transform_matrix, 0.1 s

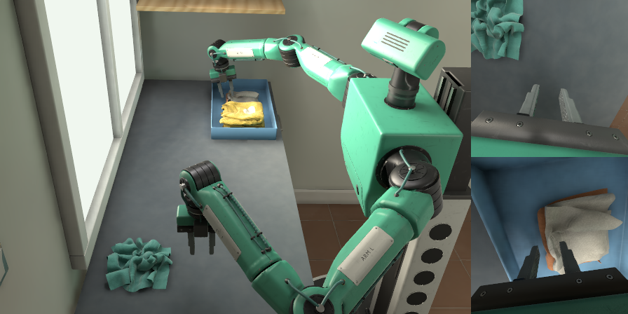R 482 -835 824, -22 0 -98, -98 1 22, 36. L 567 255 940, -1 1 -100, -100 0 1, 35. Base. Camera 542 1113 1782, -5 -83 -55, -100 3 3
right matrix: -0.008 -0.976 -0.215 0.482 -1.000 0.008 -0.002 -0.835 0.004 0.215 -0.977 0.824; gripper: 0.036
left matrix: 0.004 -1.000 -0.013 0.567 -1.000 -0.004 0.007 0.255 -0.007 0.013 -1.000 0.940; gripper: 0.035
base: 0.000 0.000 0.000

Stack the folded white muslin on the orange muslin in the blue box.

right matrix: -0.008 -0.990 -0.143 0.486 -1.000 0.008 -0.001 -0.836 0.002 0.143 -0.990 0.833
left matrix: 0.004 -1.000 -0.013 0.567 -1.000 -0.004 0.005 0.255 -0.005 0.013 -1.000 0.940
